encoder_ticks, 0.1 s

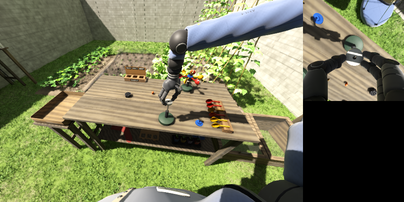R joints 120 36 -116 125 -71 15 64, 624 -150 1037, 0 0 -100, -38 93 0, 43, tips 0 -32 176, 15 34 178, -15 32 178. Torso joints 690. Base. Camera 138 -10 1509, 72 -3 -70, -5 -100 0
3416,2460,733,3466,1243,2224,2771,43,0,-32,176,15,34,178,-15,32,178,690,0,0,2048

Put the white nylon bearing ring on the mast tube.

3413,2460,731,3465,1245,2221,2770,28,0,-25,174,15,29,177,-15,26,177,689,0,0,2048
